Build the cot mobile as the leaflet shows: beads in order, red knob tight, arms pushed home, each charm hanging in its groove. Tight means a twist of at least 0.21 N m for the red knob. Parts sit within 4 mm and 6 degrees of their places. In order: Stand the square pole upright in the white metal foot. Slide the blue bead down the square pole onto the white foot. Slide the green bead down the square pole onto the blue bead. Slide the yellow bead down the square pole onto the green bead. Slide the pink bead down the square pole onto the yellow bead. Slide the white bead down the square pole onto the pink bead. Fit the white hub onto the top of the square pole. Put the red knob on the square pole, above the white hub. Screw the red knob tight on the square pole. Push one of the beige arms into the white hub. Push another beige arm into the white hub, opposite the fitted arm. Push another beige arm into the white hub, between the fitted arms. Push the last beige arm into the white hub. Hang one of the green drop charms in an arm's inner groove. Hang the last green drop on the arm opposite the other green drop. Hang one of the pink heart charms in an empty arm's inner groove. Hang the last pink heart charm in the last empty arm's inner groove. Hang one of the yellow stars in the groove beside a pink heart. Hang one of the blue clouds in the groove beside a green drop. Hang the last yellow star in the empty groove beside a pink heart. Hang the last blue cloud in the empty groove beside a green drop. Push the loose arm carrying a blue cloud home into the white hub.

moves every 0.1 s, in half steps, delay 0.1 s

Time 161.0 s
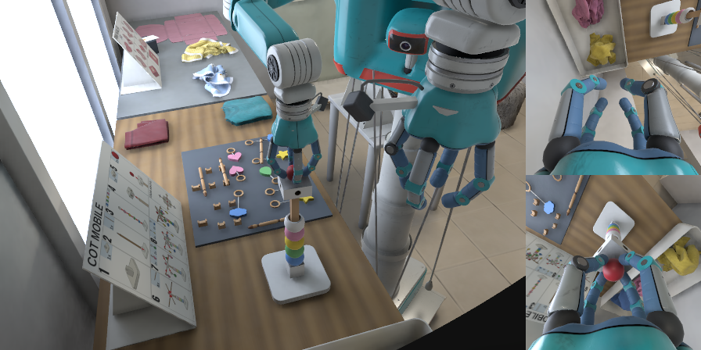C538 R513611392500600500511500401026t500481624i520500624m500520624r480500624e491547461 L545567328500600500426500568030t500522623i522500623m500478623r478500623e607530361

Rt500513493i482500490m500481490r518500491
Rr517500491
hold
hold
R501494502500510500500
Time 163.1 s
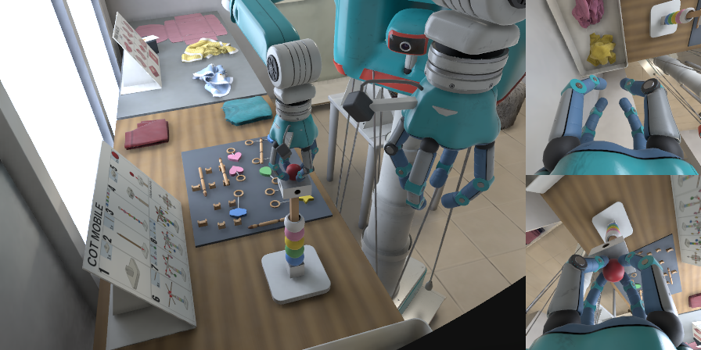C538 R513611392500600500456500590024t500482622i518500623m500519623r481500622e492543461 L545567328500600500426500568030t500522623i522500623m500478623r478500623e607530361

R501496502500610500500
R501496502500610500500
R501496502500610500500
R503496501500610500500
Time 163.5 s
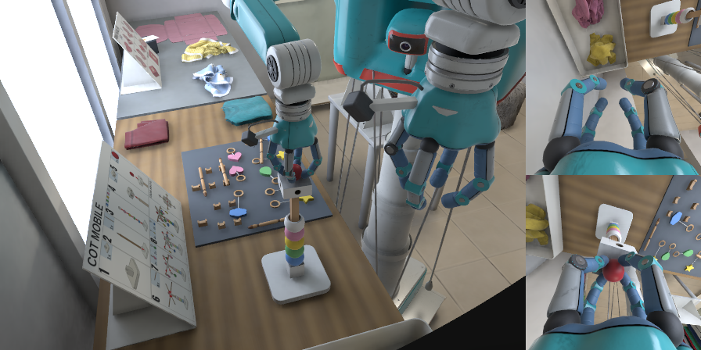C538 R513611392501600500537500593024t500482622i518500623m500519623r481500622e492542461 L545567328500600500426500568030t500522623i522500623m500478623r478500623e607530361

R503496503501608502500e508480497
R501496504501610502500
R503496501498610501500
R503496501498610501500
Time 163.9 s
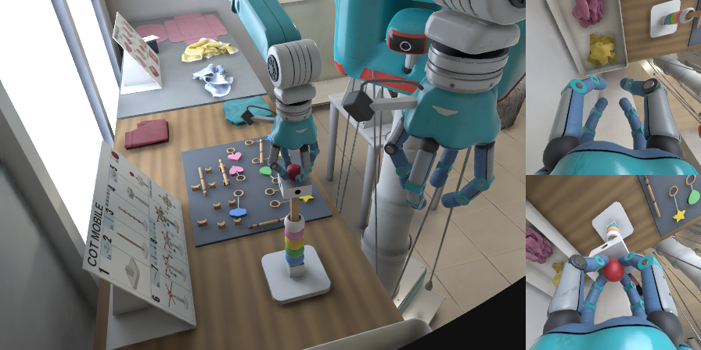C538 R513611392500600500594500535024t500482622i518500623m500519623r481500622e493538460 L545567328500600500426500568030t500522623i522500623m500478623r478500623e607530361

R501496502500610500500
R501496502500610500500
R503496501500610500500
R503496501500594500500
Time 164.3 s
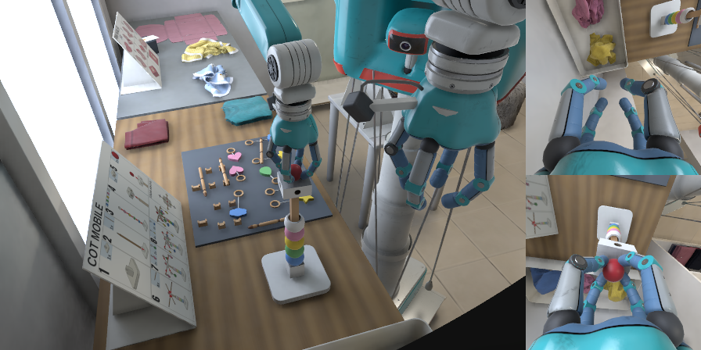C538 R513611392500600500589500455024t500482622i518500623m500519623r481500622e494536460 L545567328500600500426500568030t500522623i522500623m500478623r478500623e607530361

R501496502500568500500
R501496502500540500500
R503496501500516500500
hold
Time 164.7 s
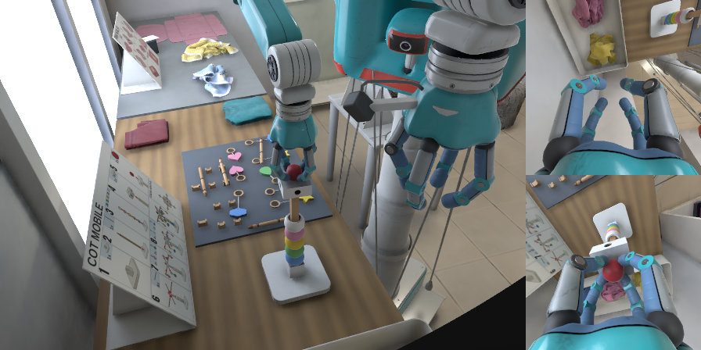C538 R513611392500600500561500421024t500482622i518500623m500519623r481500622e495534459 L545567328500600500426500568030t500522623i522500623m500478623r478500623e607530361

hold
Rt500509496i487500494m500486493r513500494
Rt500503499i495500498m500495498r505500498
Rt500499500i501500500m500501500r499500500
Rt500498500i502500500m500502500r498500500
R501496502t500497500i503500500m500503500r497500500
Rt500496500i504500500m500504500r496500500
Rt500495500i505500500m500505500r495500500
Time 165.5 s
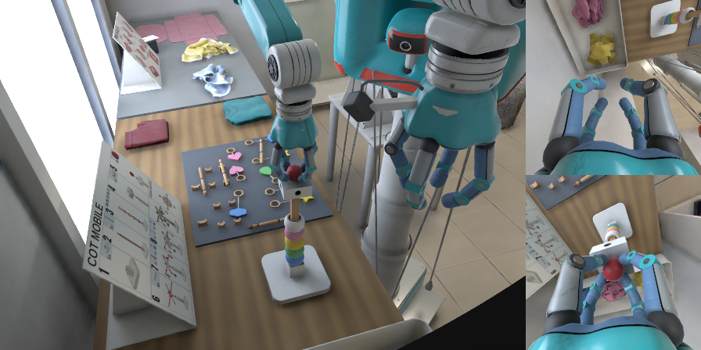C538 R513611392500600500561500421029t500479623i521500623m500521623r479500623e495534459 L545567328500600500426500568030t500522623i522500623m500478623r478500623e607530361

Rt500496500
Rt500497500i503500500
hold
hold
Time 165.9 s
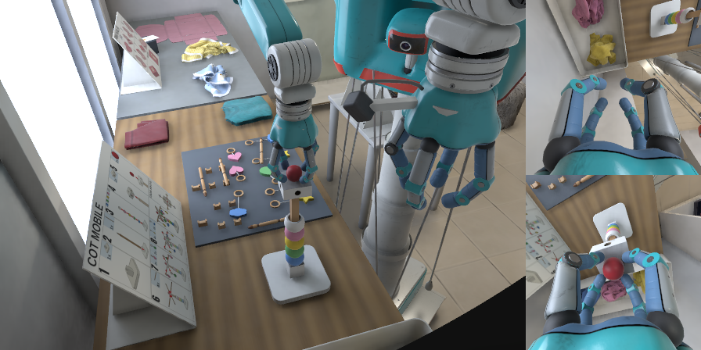C538 R513611392500600500561500421039t500474623i526500623m500526623r474500623e495534459 L545567328500600500426500568030t500522623i522500623m500478623r478500623e607530361

Ri501500500
R501498502500498500500
R501498502500482500500
R503498501500462500500
R503498503500432500500
R503498503500404500500
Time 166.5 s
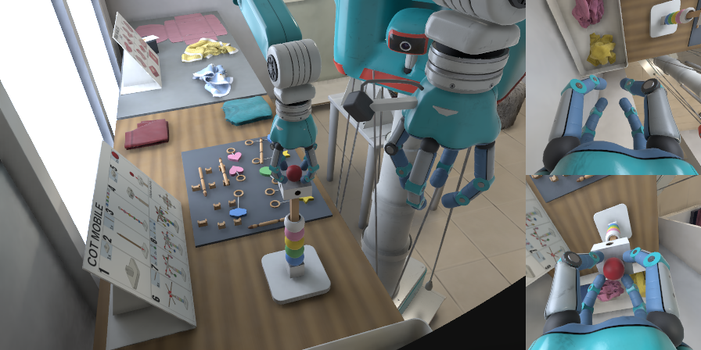C538 R513611392500600500571500430039t500474623i527500623m500526623r474500623e495535459 L545567328500600500426500568030t500522623i522500623m500478623r478500623e607530361

R501498502500392500500
R501496502500390500500
R501498502500390500500
R503498501500390500500
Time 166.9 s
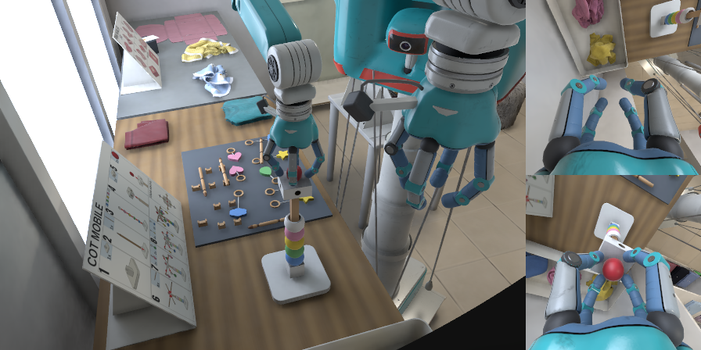C538 R513611392500600500600500500040t500474623i527500623m500526623r474500623e494537460 L545567328500600500426500568030t500522623i522500623m500478623r478500623e607530361

R501496502500392500500
R503496501500390500500
R501498502500390500500
R503498501500390500500
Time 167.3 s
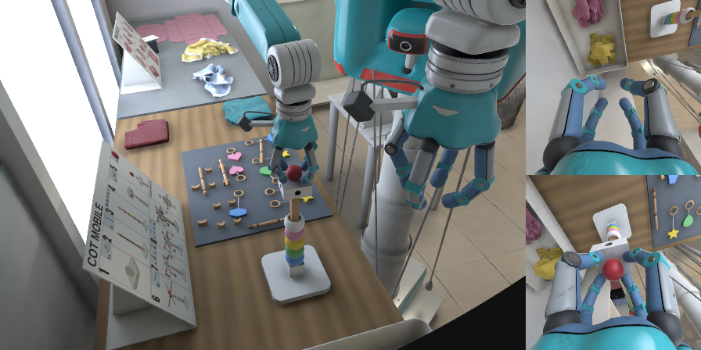C538 R513611392500600500567500574040t500474623i527500623m500526623r474500623e493540460 L545567328500600500426500568030t500522623i522500623m500478623r478500623e607530361

R501498502500390500500
R503496501500390500500
R501496502500390500500
R501496502500390500500
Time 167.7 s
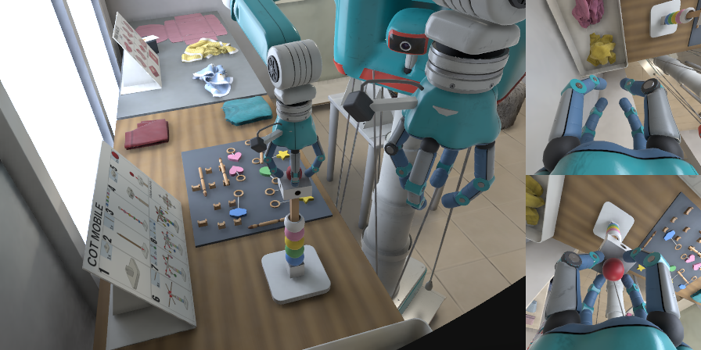C538 R513611392500600500490500600040t500474623i527500623m500526623r474500623e492542461 L545567328500600500426500568030t500522623i522500623m500478623r478500623e607530361

R501498502500390500500
R501498502500390500500
R503498503500390500500
R503496503500390500500
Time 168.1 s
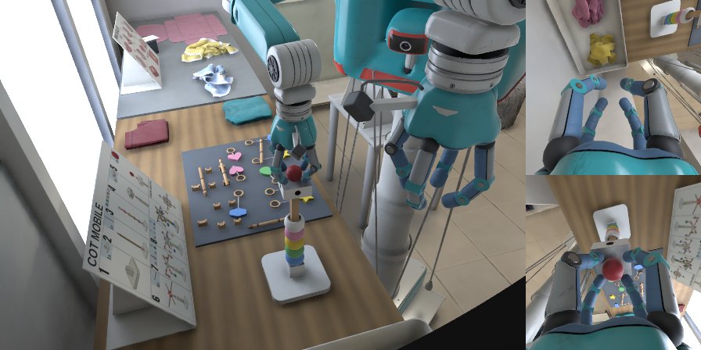C538 R513611392500600500420500560040t500474623i527500623m500526623r474500623e492544461 L545567328500600500426500568030t500522623i522500623m500478623r478500623e607530361

R501496502500390500500
R501498502500390500500
R501498502500390500500
R503498501500390500500
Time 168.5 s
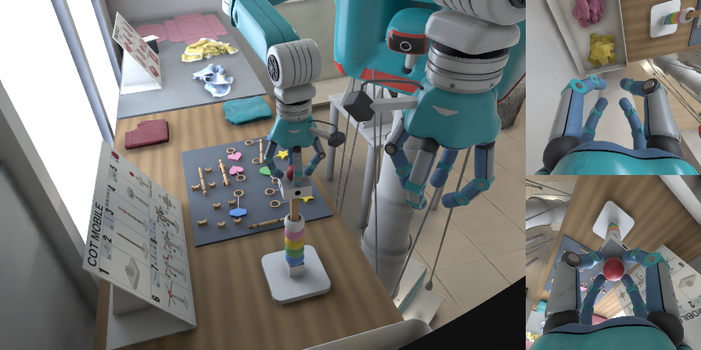C538 R513611392500600500402500480040t500474623i527500623m500526623r474500623e491545461 L545567328500600500426500568030t500522623i522500623m500478623r478500623e607530361

R503496501500392500500
R503496501500392500500
R501496502500390500500
R501498502501394502500
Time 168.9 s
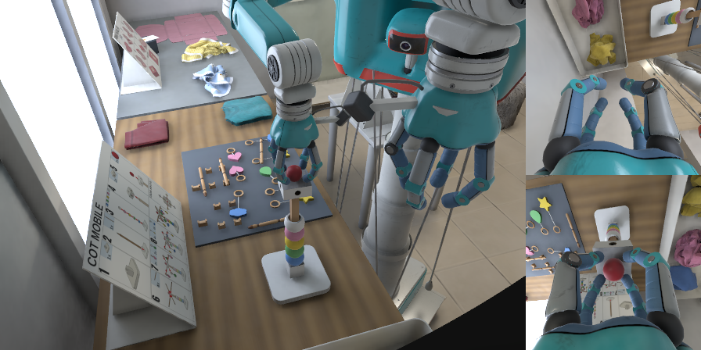C538 R513611392501600499448500415040t500474623i527500623m500526623r474500623e491546461 L545567328500600500426500568030t500522623i522500623m500478623r478500623e607530361

R501498502501418502500
R503498501500448500500
R503498501500474500500
hold
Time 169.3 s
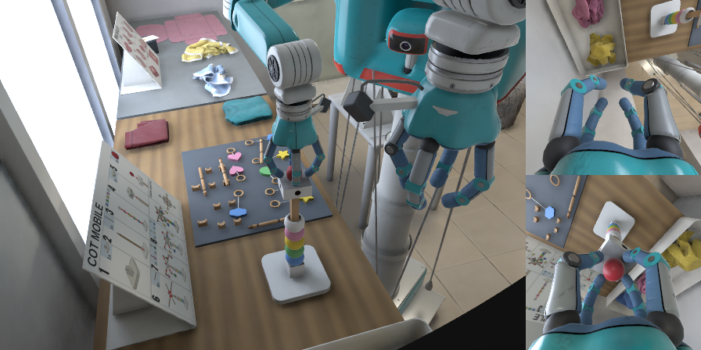C538 R513611392500600500507500400040t500474623i527500623m500526623r474500623e491547461 L545567328500600500426500568030t500522623i522500623m500478623r478500623e607530361

hold
R501496502500500500500t500504500i496500500m500496500r503500500
Rt500512500i488500500m500488500r511500500
hold
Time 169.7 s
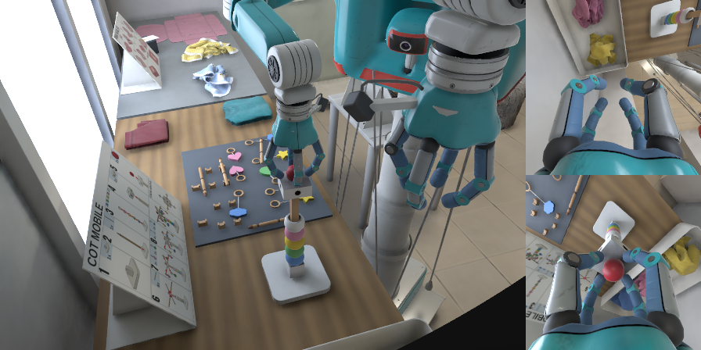C538 R513611392500600500511500401038t500474623i526500623m500526623r474500623e491547461 L545567328500600500426500568030t500522623i522500623m500478623r478500623e607530361

Rt500503499i494500498m500494498r505500499
Rt500506496i489500495m500488494r510500495
Rt500512493i483500490m500481489r517500490
Rt500513493i482500490r518500490
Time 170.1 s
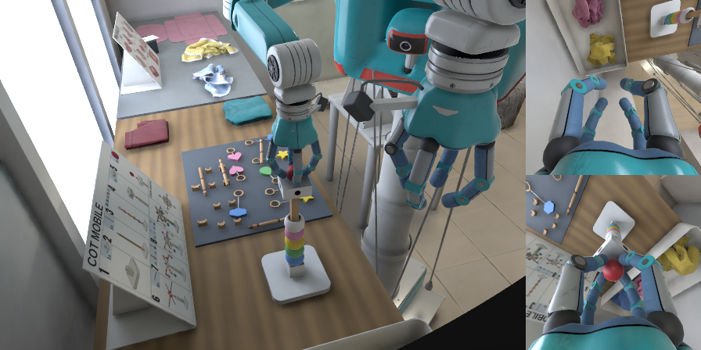C538 R513611392500600500511500401026t500481623i519500623m500520623r480500623e491547461 L545567328500600500426500568030t500522623i522500623m500478623r478500623e607530361

Rt500512494i483500491r517500491
hold
hold
R503496501500502500500
R503496501500518500500
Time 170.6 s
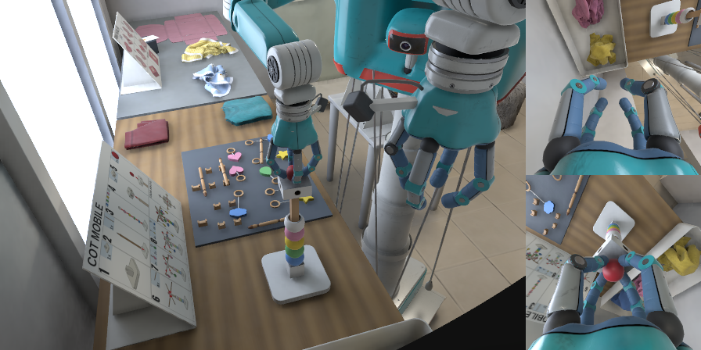C538 R513611392500600500511500401024t500482622i519500622m500519623r481500622e491547461 L545567328500600500426500568030t500522623i522500623m500478623r478500623e607530361

R501496502500538500500
R501496502500568500500
R501496502500596500500
R503496501500608500500
